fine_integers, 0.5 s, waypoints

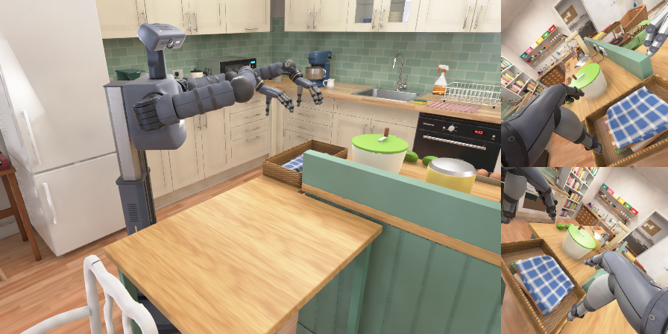R 552 122 307, 24 -2 -97, 92 -30 24, 96, tips 15 -12 123, 21 101 126, 4 106 126, -13 107 121, -28 104 102. L 706 273 307, 13 -21 -97, -68 69 -24, 96, tips 15 12 123, 21 -105 124, 4 -107 125, -13 -107 122, -28 -103 103. Base. Camera 418 -1379 679, 0 92 -40, 100 -1 -2
55209,12244,30748,23905,17558,2786,9600,1474,-1188,12304,2063,10115,12564,396,10629,12563,-1268,10680,12141,-2772,10397,10243,70638,27325,30721,-11538,28519,-3759,9600,1513,1228,12299,2113,-10530,12417,403,-10650,12495,-1256,-10674,12155,-2811,-10274,10304,0,0,0

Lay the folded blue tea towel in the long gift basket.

53425,13109,32693,23762,17450,2940,9600,1477,-1209,12346,2070,10463,12486,404,10590,12556,-1263,10701,12135,-2760,10399,10251,69378,28654,32583,-11517,28475,-3878,9600,1522,1270,12294,2108,-10551,12410,409,-10672,12492,-1256,-10649,12146,-2807,-10309,10311,-1,0,3
